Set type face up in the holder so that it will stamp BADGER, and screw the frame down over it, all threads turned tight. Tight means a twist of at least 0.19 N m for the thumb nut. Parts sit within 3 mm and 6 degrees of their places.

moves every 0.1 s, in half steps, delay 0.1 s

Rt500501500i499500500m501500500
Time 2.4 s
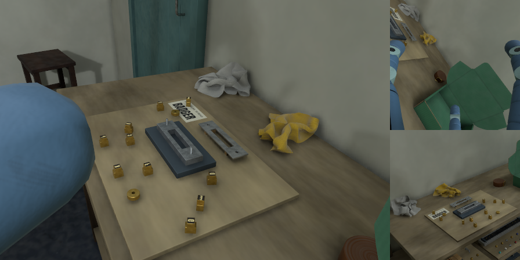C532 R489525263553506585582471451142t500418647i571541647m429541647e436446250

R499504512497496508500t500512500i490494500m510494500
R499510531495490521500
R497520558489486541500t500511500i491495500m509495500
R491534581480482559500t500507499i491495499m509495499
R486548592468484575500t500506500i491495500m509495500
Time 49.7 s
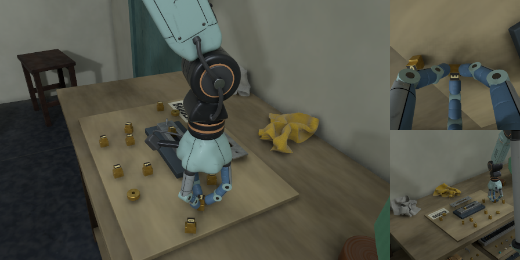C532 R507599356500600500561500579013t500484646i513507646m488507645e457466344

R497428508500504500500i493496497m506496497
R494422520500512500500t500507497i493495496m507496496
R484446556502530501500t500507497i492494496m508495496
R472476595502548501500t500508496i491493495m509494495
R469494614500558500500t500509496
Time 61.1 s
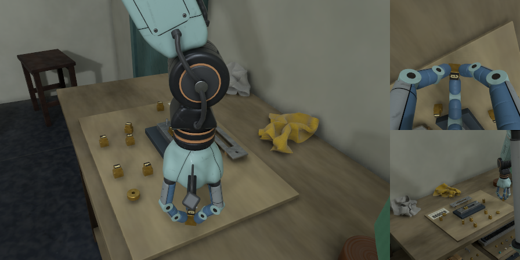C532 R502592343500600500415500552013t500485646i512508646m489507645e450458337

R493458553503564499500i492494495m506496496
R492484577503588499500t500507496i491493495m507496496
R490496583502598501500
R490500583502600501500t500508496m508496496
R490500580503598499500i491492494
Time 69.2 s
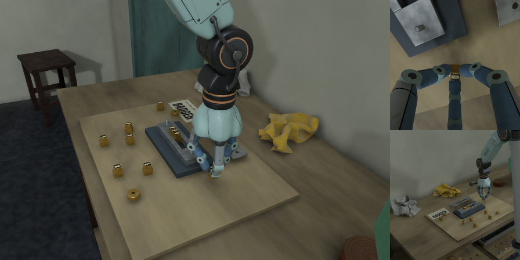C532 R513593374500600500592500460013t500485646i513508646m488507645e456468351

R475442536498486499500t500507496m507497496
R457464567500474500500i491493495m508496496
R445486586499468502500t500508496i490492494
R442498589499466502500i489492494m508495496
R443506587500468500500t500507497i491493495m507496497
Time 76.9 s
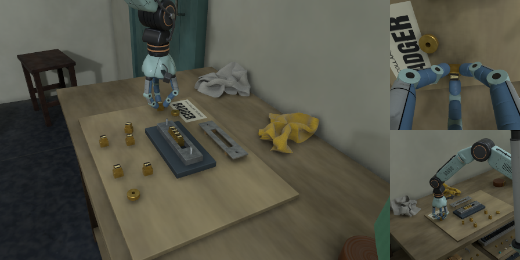C532 R477601451500600501401500517015t500484646i513507646m487508646e442486392

R500466500t500505498i495497497m504498498
R500442500500502500500t500505498i494496497m505497498
R501424496500506500500t500506497i493495496m506496497
R505432482499528502500t500507497i491494495m508495496
R512460460499564502500t500508497i490493495m509495496
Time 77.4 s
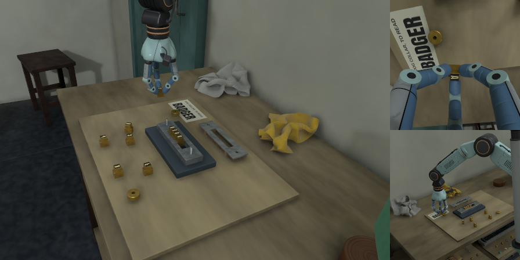C532 R478586450500600501403500526013t500485646i512508646m487507645e439477387

R520482446499588502500t500509496i489493494m510495495
R521494440500598500500m509495495
R521500437500598500500
R520500439502598501500t500508496i490493494
R521500440501598503500
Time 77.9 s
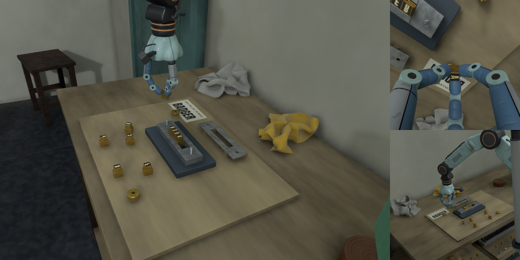C532 R483584434500600501459499591012t500485646i512507646m488507645e441470378

R521500440499598502500
R520500439499598502500
R520498439500600500500
R520498439500600500500
R520500439500598500500
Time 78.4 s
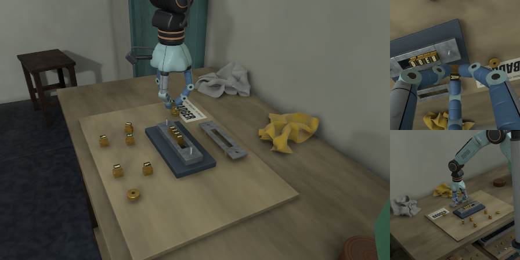C532 R489584417500600500548500588012t500485646i512507646m488507645e443465370

R520500439500600500500
R521500440500600500500
R521502440500598500500
R519504443500592500500
R514514454500572500500
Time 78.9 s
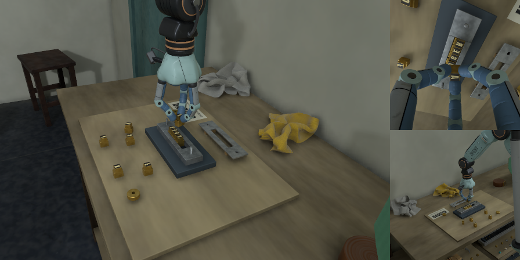C532 R495584401500600500599500514012t500485646i512507646m488507645e445462362

R506532477500534500500
R502534494500512500500t500507497i492493495m506496497
Rt500505497i493494496m504498498
hold
R500500500t500506497
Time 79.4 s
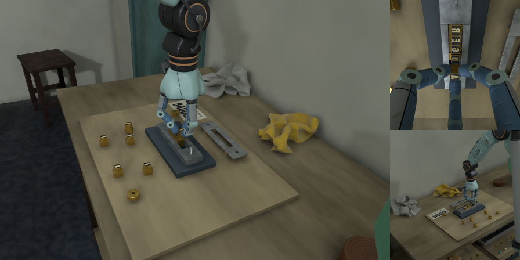C532 R496590398500600500600500498013t500485646i512507646m488508645e448464362

Ri493495496m505497497
R502506501m506497497
R503514499500502500500t500507497
R501518498i492494495
R500516500m506496497
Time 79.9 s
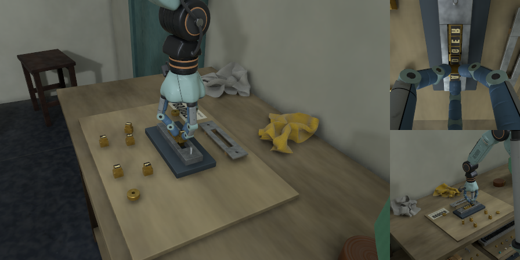C532 R496592398500600500600500497013t500485646i512507646m488508645e449466363

R499514502
R498510503t500508497i491494495m507496497
R497510505
R497510505i491493495
R498508503
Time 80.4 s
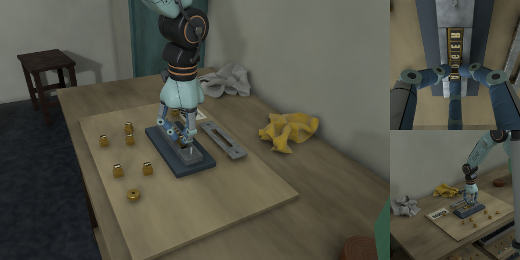C532 R495595399500600500600500497013t500486646i512508646m488508646e450468364

Rt500508496i491492494m508495495
hold
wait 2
Ri491493495m508495496
Rt500503498i496497498m504498498
Rt500499500i501500500m499500500
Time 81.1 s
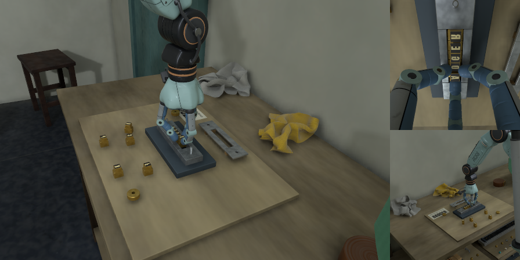C532 R495596399500600500600500497012t500486646i511508645m488508645e450468364

Rt500497500i502501500m498501500
Rt500495500i504502500m496502500
Rt500493500i507503500m494503500
Rt500493501i508503501m493503501
Rt500496501i505502501m496502501
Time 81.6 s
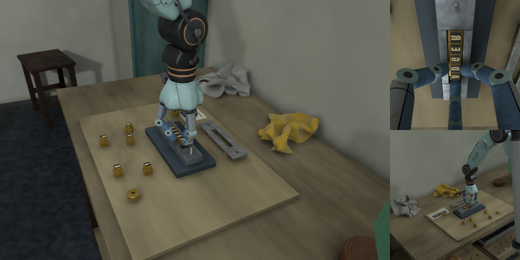C532 R495596399500600500600500497024t500479646i516510646m483510645e450468364

hold
hold
hold
R500484500500498500500
R498462503500494500500
R485458512500468500500
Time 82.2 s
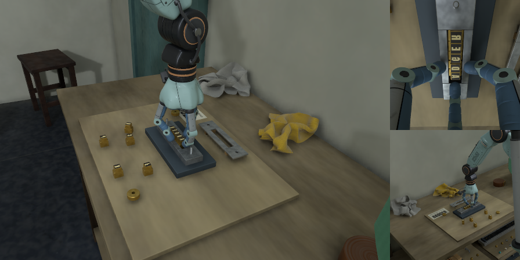C532 R495594399500600500600500498031t500477647i520512647m480512646e448466363

R467470521500436500500
R458484527498414499500
R454494529497406501500
R453500531499404502500
R453502531500404500500
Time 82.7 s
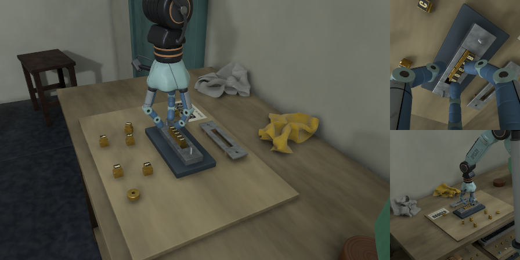C532 R485588405500600500578500562031t500477647i520512647m480512646e442461365

R454500532498404499500
R453500531497404501500
R453500531499402502500
R453500531500402500500
R454500529500404500500
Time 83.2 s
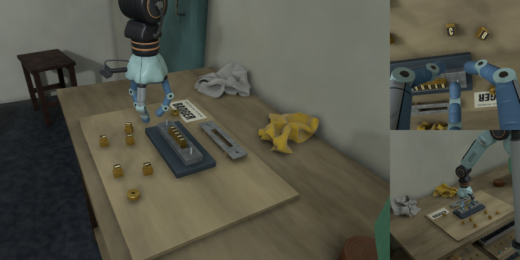C532 R472588414500600500498500600031t500477647i520512647m480512646e436460369

R453500531500402500500
R457506529500410500500
R459516525498416499500
R472528517500444500500
R490538508500478500500
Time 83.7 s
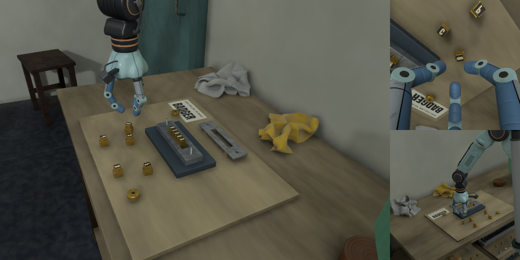C532 R461590421501600500425501566031t500477647i520512647m480512646e433461374

R499532502
hold
hold
hold
R501512491501500503500
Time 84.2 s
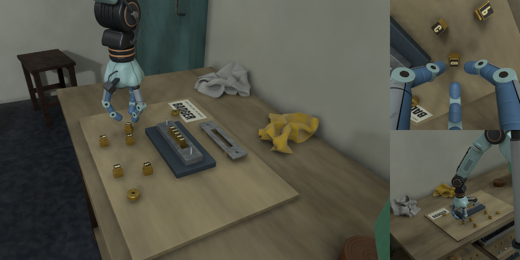C532 R460595421501600500422501562031t500477647i520512647m480512646e434463376

R500524486
R501526488
R499524494
hold
R500504500
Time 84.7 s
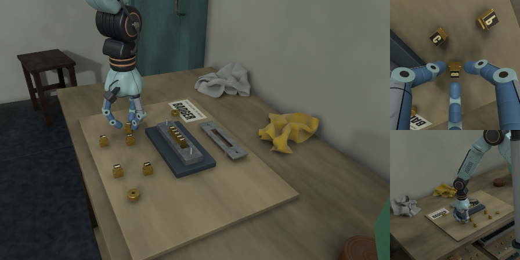C532 R460601419499600500422500562031t500477647i520512647m480512646e437466378

R500500500
hold
Rt500505500i496497500m504498500
hold
Rt500505500i496497500m504498500
Rt500505500i496497500m504497500
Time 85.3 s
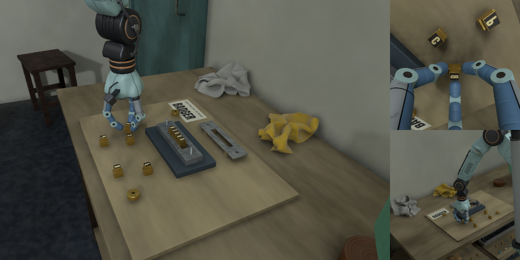C532 R460601419499600500422500562022t500481647i517509647m483510646e437466378

Rt500504500i496498500m504498500
Rm504497500
Rt500502498i496498498m503498498
Rt500504497i494496496m505497497
R500496500t500505497
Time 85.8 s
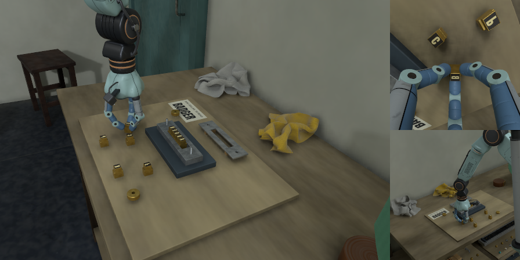C532 R460601419499600500422500562015t500485646i513508646m487508646e437466378

R500474500t500507498i493495496m507497497
R500448500500502500500i493495497
R505426496500510500500m507496497
R513420492500524500500t500506497i491495496m507496496
R531446480500558500500t500507497i490494495m508495496
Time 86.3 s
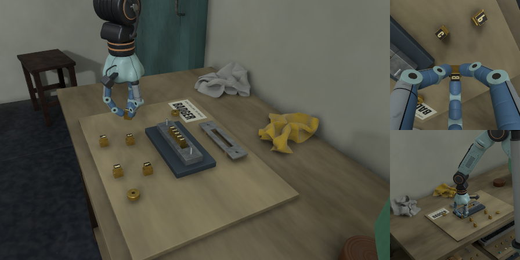C532 R461587418500600500427500569013t500486646i513507646m487508646e432458371

R547478469500590500500
R555498465500604500500
R555500465500604500500i491494495
R556500463500608500500i492494495m508496496
R553500464500606500500t500506497m507496496
